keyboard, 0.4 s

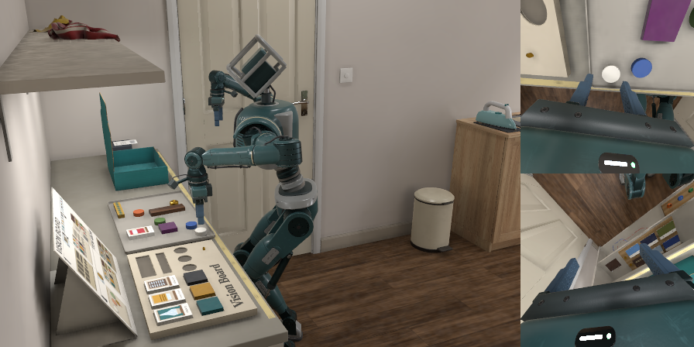R -209 563 2418, 0 100 0, -7 0 -100, 110. L -214 699 1581, 1 100 -1, -21 1 98, 50. Base. Camera 767, -1 33 95, 100 2 0

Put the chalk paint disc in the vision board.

L> a1 f33 w5 i1 e1
